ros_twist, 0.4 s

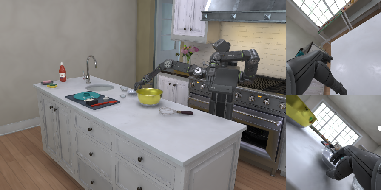R 175 -786 27, 55 -17 -82, 78 -24 57, 23, tips 13 21 104, 20 57 105, 5 57 105, -9 34 55, -18 33 50. L 572 -35 274, 0 0 -100, -100 0 0, 81, tips 13 10 103, 18 -89 104, 3 -90 105, -11 -90 102, -24 -88 86. Base. Camera 2339 239 711, -87 -39 -29, -41 91 2

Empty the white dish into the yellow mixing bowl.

right_twist: {linear: {x: -0.001, y: 0.001, z: 0.001}, angular: {x: 0.00, y: 0.00, z: 0.00}}
right_gripper: {position: 0.018}
right_thumb: {thumb_x: 0.000, thumb_y: 0.009, thumb_z: 0.001}
right_index: {index_x: 0.000, index_y: -0.005, index_z: 0.000}
right_middle: {middle_x: -0.002, middle_y: -0.007, middle_z: 0.000}
right_ring: {ring_x: 0.000, ring_y: 0.000, ring_z: 0.000}
right_little: {little_x: 0.000, little_y: 0.000, little_z: 0.000}
left_twist: {linear: {x: -0.001, y: 0.001, z: 0.000}, angular: {x: 0.00, y: 0.00, z: 0.00}}
left_gripper: {position: 0.081}
left_thumb: {thumb_x: 0.000, thumb_y: 0.000, thumb_z: 0.000}
left_index: {index_x: 0.000, index_y: 0.000, index_z: 0.000}
left_middle: {middle_x: 0.000, middle_y: 0.000, middle_z: 0.000}
left_ring: {ring_x: 0.000, ring_y: 0.000, ring_z: 0.000}
left_little: {little_x: 0.000, little_y: 0.000, little_z: 0.000}
cmd_vel: {linear: {x: 0.000, y: 0.000}, angular: {z: 0.000}}
